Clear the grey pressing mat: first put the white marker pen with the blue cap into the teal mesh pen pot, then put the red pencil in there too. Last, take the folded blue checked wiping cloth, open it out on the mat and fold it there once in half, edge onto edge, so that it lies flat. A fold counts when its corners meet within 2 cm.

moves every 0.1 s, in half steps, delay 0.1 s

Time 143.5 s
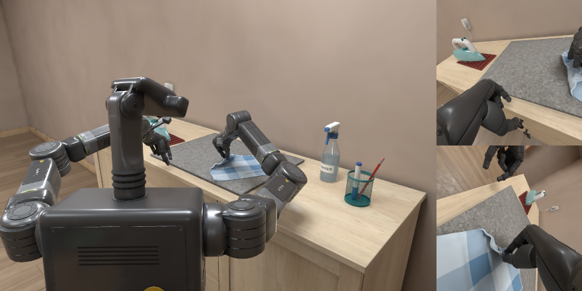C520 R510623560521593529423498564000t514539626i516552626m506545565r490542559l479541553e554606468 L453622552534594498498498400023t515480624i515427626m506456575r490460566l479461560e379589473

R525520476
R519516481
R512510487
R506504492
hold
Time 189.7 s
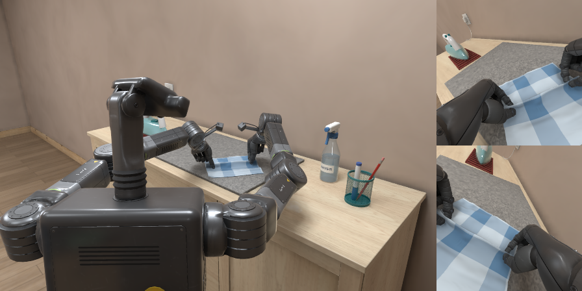C520 R537631565488599496480502598000t516541623i517555624m506545563r490543556l478542551e553604469 L497631556536593506519499402000t515459625i516443626m506456574r490460566l478461560e424591475

Lt500494499i501507499
Lt500495498i501506498
Lt501490497i502511496m500500499r500500499l501500499
Lt501484495i502515495m501500497r500500497l501500497
Li502515495
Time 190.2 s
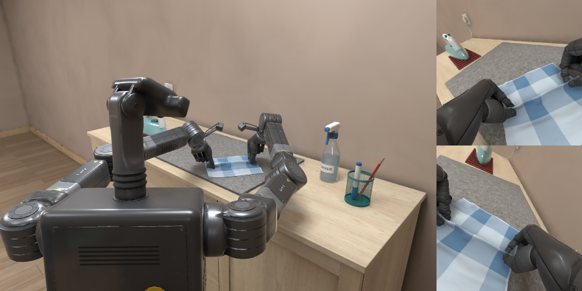C520 R537631565488599496480502598000t516541623i517555624m506545563r490543556l478542551e553604469 L497631556536593506519499402000t515461626i517446626m506456574r490460565l479461559e424591475

Li502514495m500500497r500500497
Lt502483494m500500497r500500497l501499497
Lm500500497
Lm500500497r500500497
R495496496 L495498496m500500497r500499497l500500498
Lm500500497l500500498
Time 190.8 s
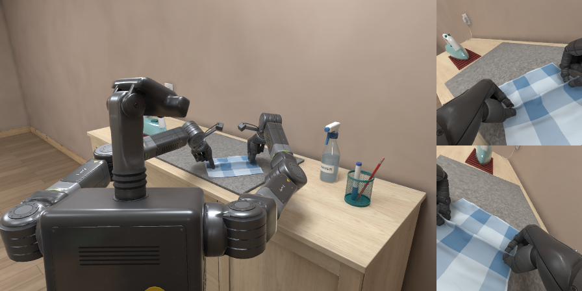C520 R537631565488599496480502598000t516541623i517555624m506545563r490543556l478542551e553604469 L497631556536593506520499402000t515460626i516446626m506456568r490460560l479460554e424591475

Lm500500497r500499497l500500498
Lm500500497l500499498
Lm500499498
Lt501486496i502511496m500499498r499499499
Lt500489497i501508498m500499500r499498500l500499500
Lm500500502r500499501l500500501
Lr500500502l500500502
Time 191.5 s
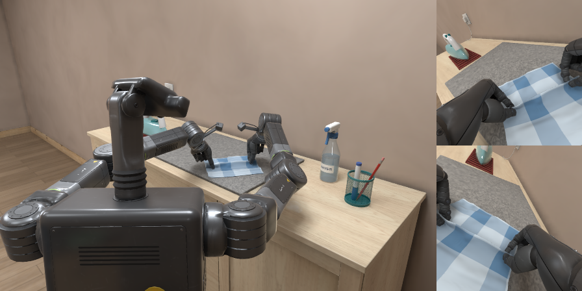C520 R536630565488599496480502598000t516541623i517555624m506545563r490543556l478542551e553604469 L496631556536593506520499402000t515460626i516446626m506455563r490458557l478459551e423591475

R497496498 L497496498t501489497m500501502
R497490498502500501500 L497490498502500501500m500500502
R497482498503500502500 L497482498r500500501
R500470497505498504500 L500470497505498504500m500500501l501501501
R500462497508498503500 L500460497508498503500
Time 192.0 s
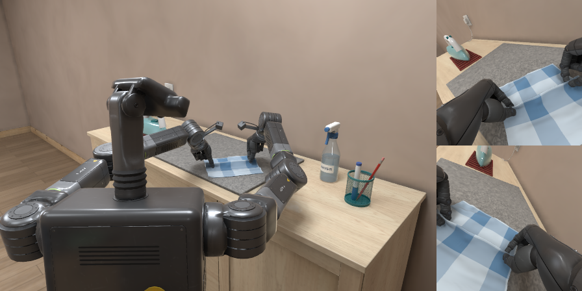C520 R536629565487599497480500598000t516541623i517555624m506545563r490543556l478542551e553604469 L496629556536593507520500402000t515460626i516445626m506456566r490458559l478459553e424591475

R498456499509498504500 L498454499509498504500i502510497
R498460499508498506500 L496458499506498505500t501489497
R497468500506498505500 L497468498505498504500m500500499r500500499l500499499
R498482499 L497480498503500502500
R497490498502500501500 Lt500487496i501512496
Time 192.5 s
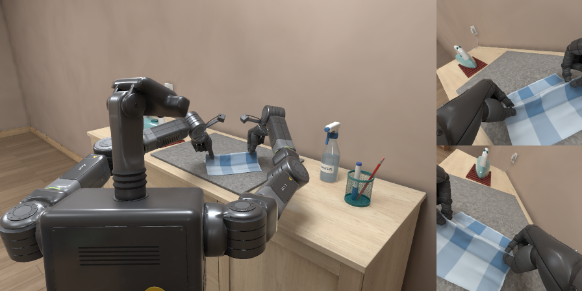C520 R536620566483599503478494597000t516541623i517555624m506545563r490543556l478542551e555602468 L496620557532594513521506402000t515460626i517445626m506456566r490458559l479459554e425586474

Lt501486496m500500499
Lr500499499
Lt501485496i502513496l500500499
Lm500500499
Re503492500 Lr500500499
Re510482497 Lm500499499
Re512476494 Lt501485495i502514495m500499499r500500499l500500499
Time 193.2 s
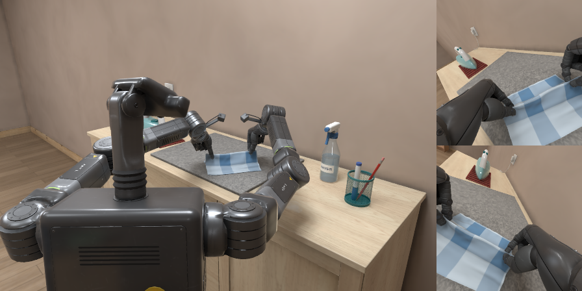C520 R536620566483598503478493597000t516541623i517555624m506545563r490543556l478542551e555601468 L496620557532594513521507402000t514459626i516445626m506456565r490458558l478459552e425586474

Re512472494 Lt502484495l500499499
Re509474494 Lm500500499r499499499
Re509474494 Li503516495
Re506472495
Re505472494 Lt502484495
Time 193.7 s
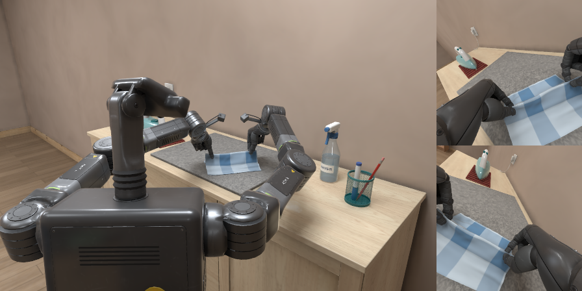C520 R536620566483598503478493597000t516541623i517555624m506545563r490543556l478542551e559595466 L496620557532594513521507402000t514458626i516444627m506455563r490457556l478458551e425586474

Re502474497
hold
Li502516494
Lt501482494
hold
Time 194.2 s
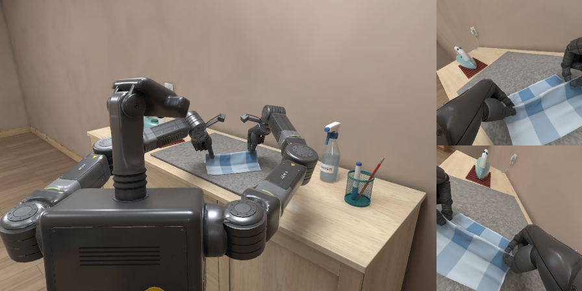C520 R536620566483598503479493597000t516541623i517555624m506545563r490543556l478542551e560590465 L496620557532594513521507402000t515459626i517445627m506455563r489457556l478458551e425586474

hold
R496488499503500500500 L498490499503500500500
R495478504507500500500 L498480503507500500500t501482494i502518494
R495462511513500499500 L495462511513500499500
R494450518517502500500 L491450518517500500500
